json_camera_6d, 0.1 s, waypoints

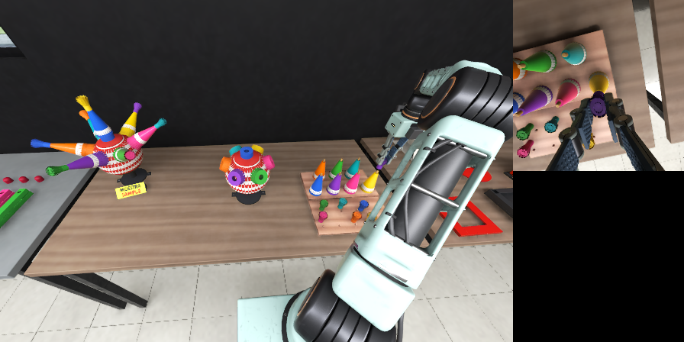R 490 -46 726, 0 70 72, 100 -7 6, 19. Base. Camera 661, 0 -70 -71
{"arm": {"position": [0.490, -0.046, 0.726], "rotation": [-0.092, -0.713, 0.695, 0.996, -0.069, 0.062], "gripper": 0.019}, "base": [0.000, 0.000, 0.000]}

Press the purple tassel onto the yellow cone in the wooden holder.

{"arm": {"position": [0.490, -0.036, 0.730], "rotation": [-0.093, -0.712, 0.696, 0.996, -0.069, 0.062], "gripper": 0.016}, "base": [0.000, 0.000, 0.000]}
